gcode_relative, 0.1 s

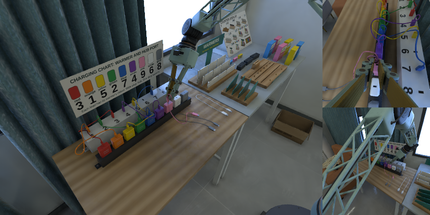R 902 150 146, -13 59 -80, 99 0 -16, 12. Camera 370 715 744, 55 -51 -66, -69 -72 -2

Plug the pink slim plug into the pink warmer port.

G91 G1 X0.0 Y0.0 Z-3.4 A0.0 B0.0 C0.0 S3.0
